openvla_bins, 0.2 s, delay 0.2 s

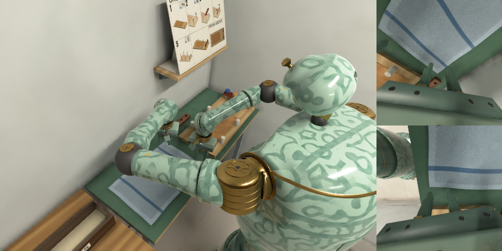R 57 141 1086, -6 74 67, -92 -30 25, 31. L -106 72 1070, -9 65 76, -99 -13 -1, 31. Base. Camera 882, 6 -74 -67

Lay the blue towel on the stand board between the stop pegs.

128 128 128 128 128 128 72 129 125 145 121 148 146 72 128 128 128
